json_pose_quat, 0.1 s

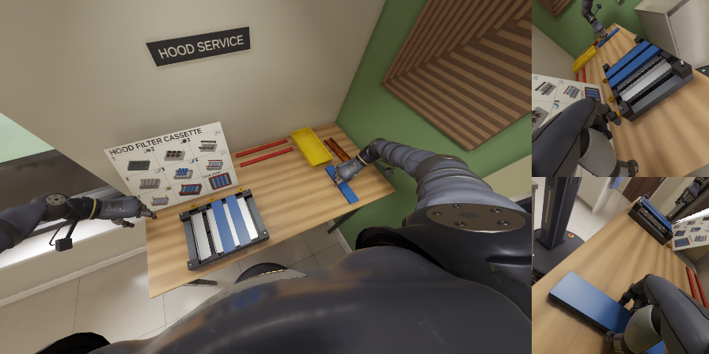R 406 -494 16, 0 0 -100, -7 100 0, 26, tips 15 17 125, 15 73 126, 7 44 74, -10 40 66, -21 39 59. L 439 329 137, 0 0 -100, -7 100 0, 40, tips 15 -9 124, 15 -84 126, 6 -44 74, -10 -40 66, -21 -39 60. Base. Head -18 58. Camera 116 -21 748, 50 -16 -85, -31 -95 0
{"right": {"position": [0.406, -0.494, 0.016], "rotation": [0.001, -0.037, 0.999, -0.002], "gripper": 0.026, "thumb": [0.015, 0.017, 0.125], "index": [0.015, 0.073, 0.126], "middle": [0.007, 0.044, 0.074], "ring": [-0.010, 0.040, 0.066], "little": [-0.021, 0.039, 0.059]}, "left": {"position": [0.439, 0.329, 0.137], "rotation": [0.001, -0.037, 0.999, 0.000], "gripper": 0.040, "thumb": [0.015, -0.009, 0.124], "index": [0.015, -0.084, 0.126], "middle": [0.006, -0.044, 0.074], "ring": [-0.010, -0.040, 0.066], "little": [-0.021, -0.039, 0.060]}, "base": [0.000, 0.000, 0.000], "head": [-0.315, 1.013]}

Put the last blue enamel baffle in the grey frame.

{"right": {"position": [0.406, -0.494, 0.017], "gripper": 0.010, "thumb": [0.016, 0.029, 0.122], "index": [0.016, 0.063, 0.124], "middle": [0.007, 0.044, 0.071], "ring": [-0.010, 0.040, 0.063], "little": [-0.020, 0.039, 0.057]}, "left": {"position": [0.438, 0.329, 0.137], "gripper": 0.039, "middle": [0.006, -0.044, 0.073]}, "head": [-0.318, 1.011]}
